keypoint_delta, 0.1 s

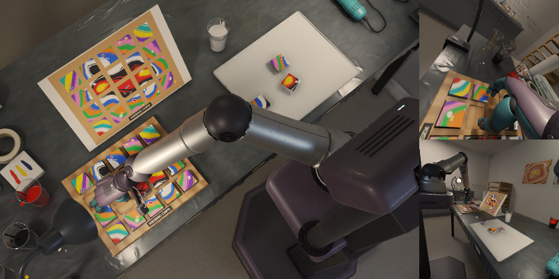R -287 1378 288, 0 100 0, -94 0 -33, 58, tips 15 10 124, 24 83 125, 6 84 126, -10 40 66, -21 39 59. Base. Camera 1448, 0 94 34, 100 0 0

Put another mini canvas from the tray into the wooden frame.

R557498544510499476492500524t500500500i500500500m500501500r500500500l500500499
